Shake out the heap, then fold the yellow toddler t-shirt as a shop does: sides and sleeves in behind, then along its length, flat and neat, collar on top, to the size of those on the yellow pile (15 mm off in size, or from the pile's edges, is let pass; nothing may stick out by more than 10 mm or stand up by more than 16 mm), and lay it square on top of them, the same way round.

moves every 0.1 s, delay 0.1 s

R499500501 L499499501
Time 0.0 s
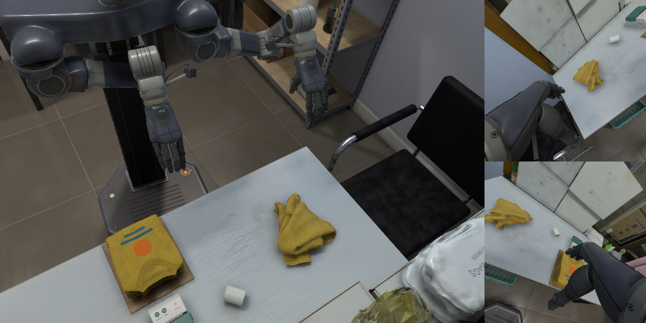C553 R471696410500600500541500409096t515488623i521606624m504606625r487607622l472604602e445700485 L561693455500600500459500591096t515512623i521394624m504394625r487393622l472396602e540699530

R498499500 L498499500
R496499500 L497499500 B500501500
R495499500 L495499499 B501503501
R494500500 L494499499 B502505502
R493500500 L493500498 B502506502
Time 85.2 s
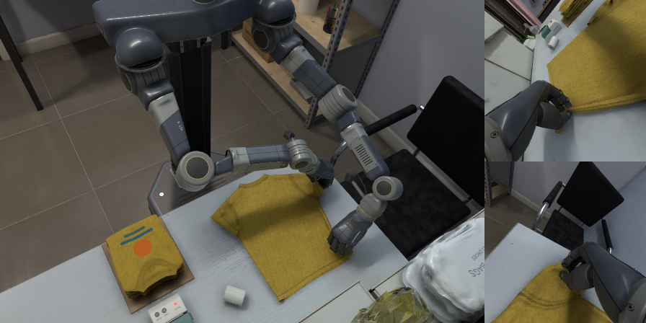C553 R582759432500600500593500537000t516544622i521559625m504556624r488553622l472555609e485700396 L593759375502600491582504558000t517457622i523442625m503444624r488448622l472446609e590699463

R493486497502498497500 L496493500502501497500t502473486l500501500
R491485496502498497500i499481492 L495493499501500496500i497519492
R490484495502498497500 L495493499501500496500m501508496
R488484495502497497500e485498492 L494493499502500496500m501506497
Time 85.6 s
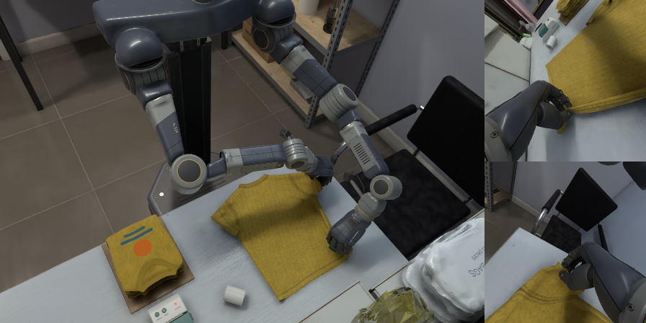C553 R580752431505600503592494540000t516545622i521559626m504556625r488552622l472554609e480700393 L592757374507600493582498557000t517455622i524442626m504447624r488449622l472447609e591698463

R485485493502497496500e482499492 L493493499502500496500i494519492r500501500
R482485491502497496500e478501492 L493493498502500496500
R480486490503497496500 L493493498502500496500t502475487
R478487489503497496500 L493493498502501496500
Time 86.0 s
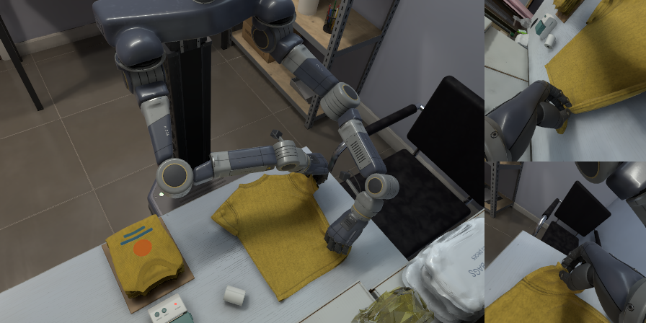C553 R574745427510599506589488543000t517545622i521559626m504556625r488552622l472554609e472699389 L590754373513599496582491557000t516454622i522441626m504447624r488449622l472447609e591696462

R477489488503497496500 L493494497502501495500
R475491488502497496500 L492495497502500495500i498521491l500501500
R473494487502497496500r500499500e469509500 L492496498501500495500
R473496486503497496500e469510502 L493497498501500495500
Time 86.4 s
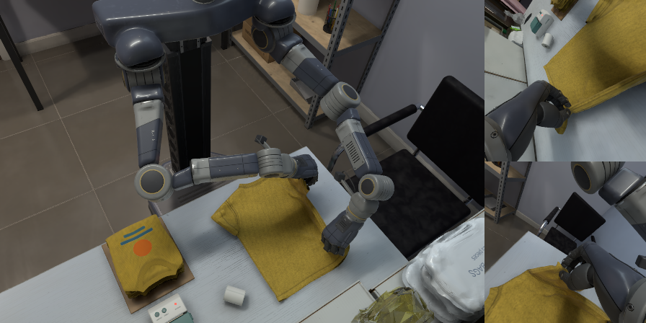C553 R564740422517598511586480547000t517545622i521559626m504556625r488552622l472554609e459703388 L587752372520598500581484556000t515454622i520440626m504446624r488450622l472447609e590693460

R474499487503497496500e470512505 L494498498502500495500m501507497
R475502487503497496500t502525487e472514508 L493499498502501496500
R475505487503497496500e474514510 L494501498502501496500
R477507488502497496500i498480492e477514512 L495502499502500495500
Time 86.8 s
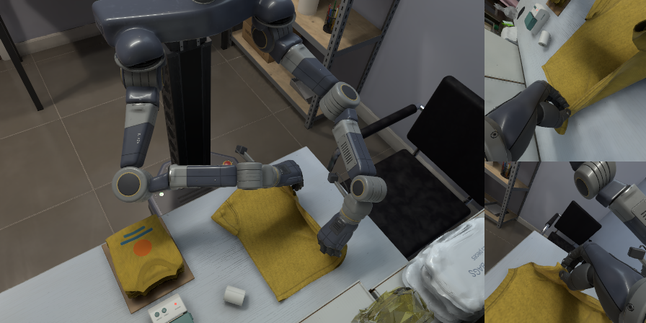C553 R553739416523596516583472549000t517545622i521560626m504556625r488551622l472554609e445708390 L585751371527596502580477555000t516454622i516440626m504446624r488450622l472448609e589692458

R479509490502497496500e481514513 L495502499502500495500
R482511491502497496500m500491496e484514513 L496503500502500496500
R484513492502497496500l500499500e488513512 L497504500502500496500
R486514493502497496500i501479492m501491496e491512511 L498504500502500496500
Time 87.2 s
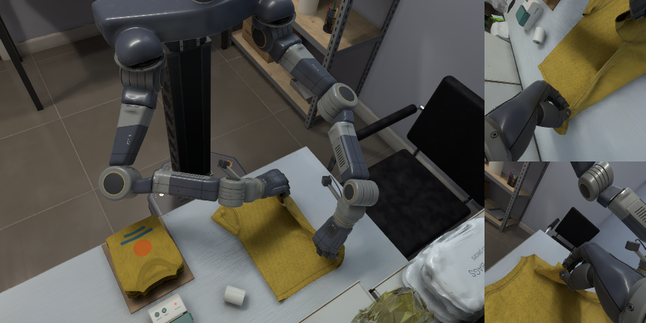C553 R544743411529594520578465552000t515545622i519560626m504556625r488551622l472554609e435715395 L583752370533594505578469554000t516454622i517440626m504446624r488450622l472448609e586690455

R489514495502497497500t504526487e494510510 L498504500501500496500
R491515496502498498500e497509509 L498504501501501496500
R493514497502498497500t503526486r500499500e499508508 L499505501501501497500
R495513498502498497500i500478491 L500505501501500497500
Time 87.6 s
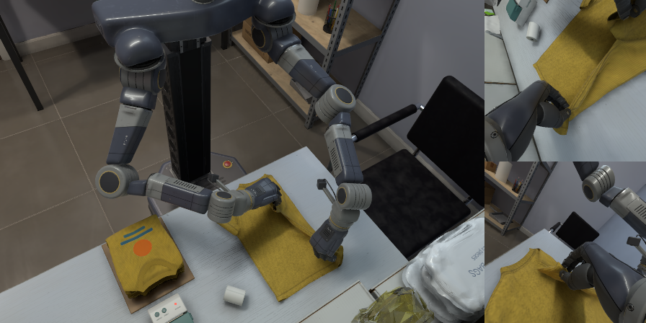C553 R539750408533591525574459553000t516545622i519560626m504556625r488551622l472553609e432720400 L582754369539592507577463552000t516454622i517440626m504446624r488450622l472448609e584690453

R497512499501498498500 L500504502501500497500
R498511500501498498500 L500503502501500498500
R499510501501499498500 L500503501501500498500
R500507501 L500502501501500498500
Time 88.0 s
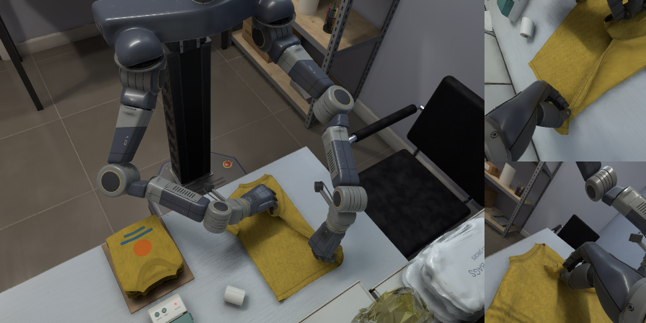C553 R537755407536589528570455555000t515545622i517560626m504556625r488551622l472553609e432723404 L583757370543590509575459552000t516454622i517440626m504447624r488450622l472448609e583690452

hold
R500500501500499500500
hold
hold
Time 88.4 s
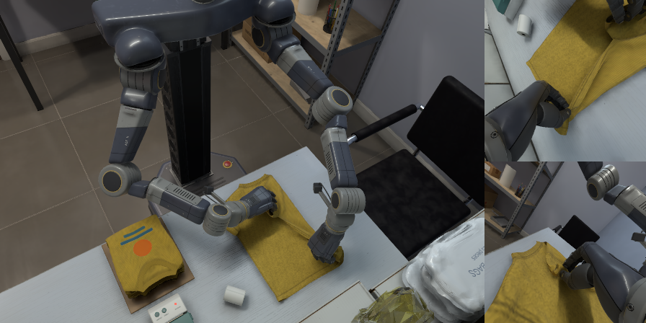C553 R537757407536589529570454555000t515545622i517560626m504556625r488551622l472553609e432724404 L583757370544589510575457551000t516454622i517440626m504447624r488450622l472448609e582690451

hold
L500500502
R500500501
hold
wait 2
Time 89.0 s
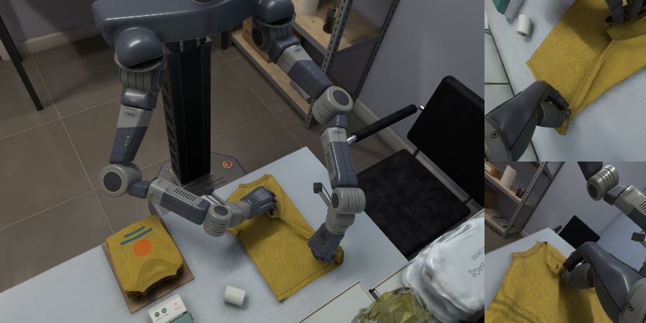C553 R538757407536589529569454555000t515545622i517560626m504556625r488551622l472553609e432724404 L583757370544589510575458551000t516454622i517440626m504447624r488450622l472448609e582690451

Lt503478488i503521492m501506497r500499500l500499500
L499498500t501491496i503515495m500501499r499496500l500495500
L497497499499500501500t499508501i503504498m500495501r499490500l500493500
L496497499498500503500t498512502i502501499m500494501r500493499l500493500
L496497500498500503500t497518502i502494499m500488501r500490500l500491500
L496497499499500503500i502495500m500495500r500496500l500494500
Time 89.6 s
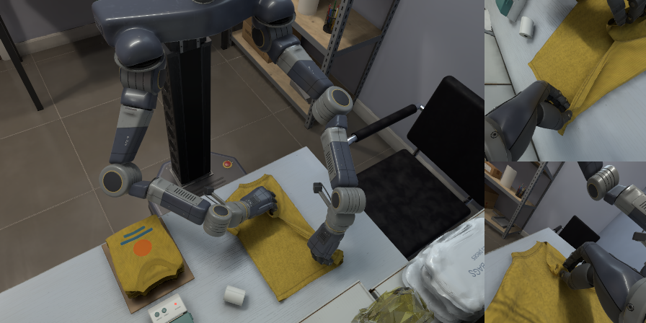C553 R538757407536589529569454555000t515545622i517560626m504556625r488551622l472553609e432724404 L582757369542590509576460552003t516461623i520442625m504443625r487442622l472441609e582690452

L495496498499500503500t499510500i501491500m500492500r500491500l500492500
L494495498498500503500t500503500i500496500m500497500r500495500
L494494499497500504500t501504500i499494500m500493500r500493500l500492500
L496492500497499506500m500496500
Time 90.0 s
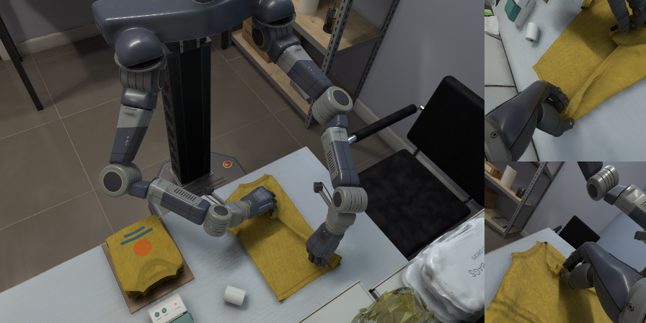C553 R538757407536589529569454555000t515545622i517560626m504556625r488551622l472553609e432724404 L580755368538592507577464553026t514475624i522433625m504433625r487433622l472432609e582691452

L498488500496499507500t500504500i500495500m500495500r500495500l500494500
L501485501496500507500t500504500i500496500m500496500r500496500
L504484504496500508500l500497500
L505484505496499507500e511498509
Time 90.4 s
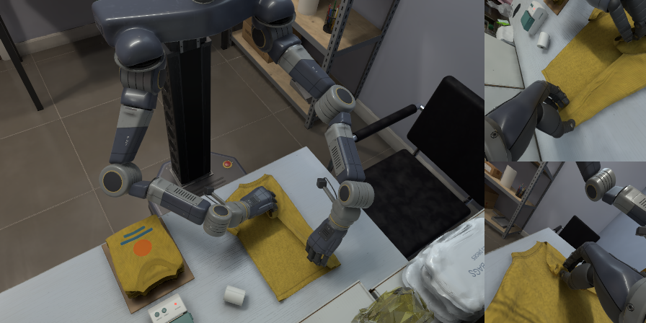C553 R538757407536589529569454555000t515545622i517560626m504556625r488551622l472553609e432724404 L579751367529596502580475555036t515479624i521427625m504427625r487427622l472425609e585691454

L504490504497499504500
L501496502
hold
hold
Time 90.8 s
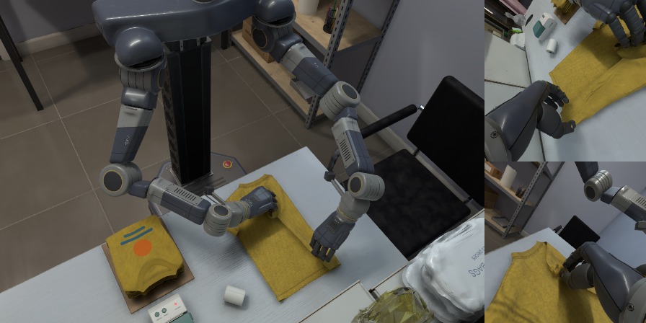C553 R538757407536589529569454555000t515545622i517560626m504556625r488551622l472553609e432724404 L580747368522597498581483556039t515480624i521426625m504426625r487426622l472423609e589691458

R502493502499501501500
R505485504498502502500
R507480505497502503500
R508478506496502504500e504485484
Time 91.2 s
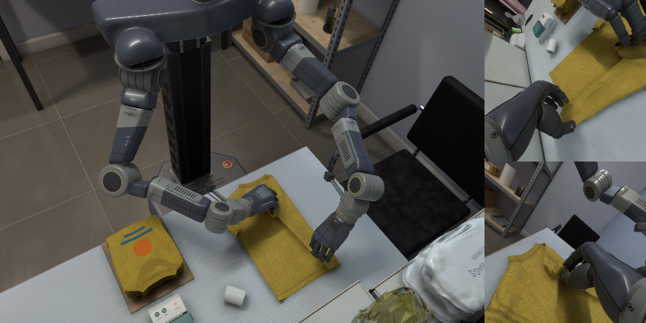C553 R539754408535590527571456555000t515545622i517560626m504556625r488551622l472553609e432723403 L580747368522597498581483556039t515480624i521426625m504426625r487426622l472423609e589691458

R510478506496503505500e506482481
R512478508496503506500
R513479509495503507500
R515480509495503508500
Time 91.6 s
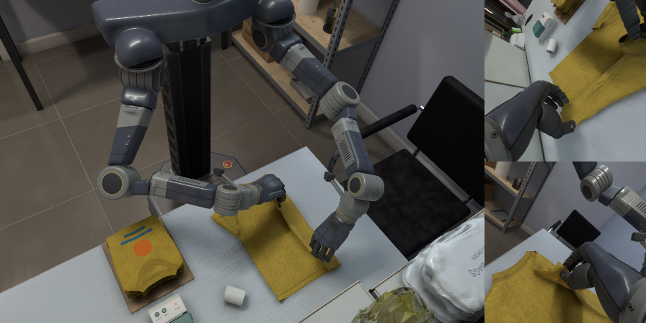C553 R543745410529594520576465554000t515545622i517560626m504556625r488551622l472553609e435715396 L580747368522597498581483556039t515480624i521426625m504426625r487426622l472423609e589691458

R516481510495504508500
R518484510494504508500
R518489511495503508500e529473485
R519493511495503507500
